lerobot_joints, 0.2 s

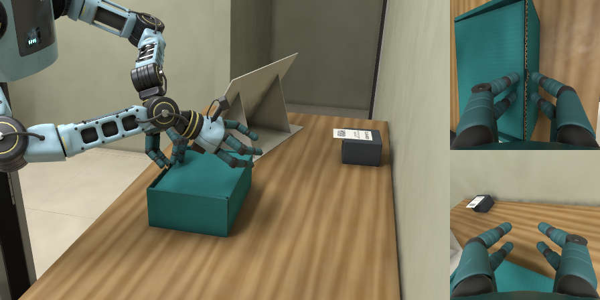R joints 27 31 -32 93 24 -39 121, 660 -169 193, 84 28 -46, 21 -96 -20, 40, tips 19 -28 131, 19 28 131, -19 28 131, -19 -28 131. L joints 65 24 -95 102 46 -55 75, 449 -51 103, 32 -39 -87, -91 14 -40, 17, tips 19 17 131, 19 -17 131, -19 -21 131, -19 17 131. Torso joints 763. Base. Camera 709 -1193 636, -9 91 -40, 99 11 1
{"right_j1.pos": 26.5, "right_j2.pos": 30.8, "right_j3.pos": -32.2, "right_j4.pos": 93.0, "right_j5.pos": 23.6, "right_j6.pos": -39.0, "right_j7.pos": 120.5, "right_grip.pos": 36, "right_thumb_x.pos": 18.8, "right_thumb_y.pos": -28.0, "right_thumb_z.pos": 131.2, "right_index_x.pos": 18.6, "right_index_y.pos": 27.9, "right_index_z.pos": 130.7, "right_middle_x.pos": -18.6, "right_middle_y.pos": 27.8, "right_middle_z.pos": 131.3, "right_ring_x.pos": -18.6, "right_ring_y.pos": -28.1, "right_ring_z.pos": 131.3, "left_j1.pos": 64.9, "left_j2.pos": 24.5, "left_j3.pos": -95.2, "left_j4.pos": 102.0, "left_j5.pos": 45.9, "left_j6.pos": -55.0, "left_j7.pos": 75.4, "left_grip.pos": 15, "left_thumb_x.pos": 18.9, "left_thumb_y.pos": 16.5, "left_thumb_z.pos": 131.3, "left_index_x.pos": 18.6, "left_index_y.pos": -16.6, "left_index_z.pos": 130.7, "left_middle_x.pos": -18.6, "left_middle_y.pos": -20.8, "left_middle_z.pos": 131.0, "left_ring_x.pos": -18.6, "left_ring_y.pos": 16.6, "left_ring_z.pos": 130.8, "t1.pos": 763.0, "forward.pos": 0.0, "left.pos": 0.0, "turn_left.pos": 0.0}

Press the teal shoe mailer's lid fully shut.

{"right_j1.pos": 26.6, "right_j2.pos": 30.8, "right_j3.pos": -32.2, "right_j4.pos": 93.1, "right_j5.pos": 23.6, "right_j6.pos": -39.1, "right_j7.pos": 120.5, "right_grip.pos": 36, "right_thumb_x.pos": 18.8, "right_thumb_y.pos": -28.0, "right_thumb_z.pos": 131.1, "right_index_x.pos": 18.6, "right_index_y.pos": 28.0, "right_index_z.pos": 130.7, "right_middle_x.pos": -18.6, "right_middle_y.pos": 28.2, "right_middle_z.pos": 130.5, "right_ring_x.pos": -18.6, "right_ring_y.pos": -28.0, "right_ring_z.pos": 131.3, "left_j1.pos": 65.5, "left_j2.pos": 24.7, "left_j3.pos": -94.5, "left_j4.pos": 102.0, "left_j5.pos": 49.1, "left_j6.pos": -55.4, "left_j7.pos": 74.1, "left_grip.pos": 30, "left_thumb_x.pos": 18.9, "left_thumb_y.pos": 25.1, "left_thumb_z.pos": 131.2, "left_index_x.pos": 18.6, "left_index_y.pos": -24.6, "left_index_z.pos": 130.6, "left_middle_x.pos": -18.6, "left_middle_y.pos": -26.4, "left_middle_z.pos": 131.0, "left_ring_x.pos": -18.6, "left_ring_y.pos": 24.7, "left_ring_z.pos": 130.7, "t1.pos": 762.7, "forward.pos": 0.1, "left.pos": -0.2, "turn_left.pos": 0.0}
